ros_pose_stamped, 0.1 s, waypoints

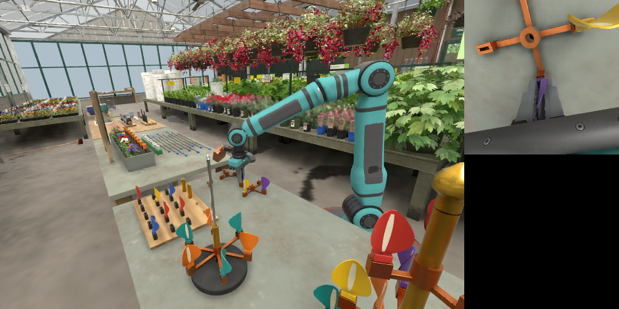R 328 -497 41, -6 0 -100, 100 -2 -6, 9. Base. Camera 1072 18 509, -75 -56 -35, -58 81 -5
pose: {position: {x: 0.3278, y: -0.4974, z: 0.0406}, orientation: {x: -0.714, y: -0.699, z: 0.021, w: 0.018}}
gripper: {position: 0.0091}
base: {forward: 0.0000, left: 0.0000, turn_left: 0.000}

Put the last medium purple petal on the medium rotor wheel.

pose: {position: {x: 0.3280, y: -0.4973, z: 0.0373}, orientation: {x: -0.714, y: -0.700, z: 0.021, w: 0.021}}
gripper: {position: 0.0004}
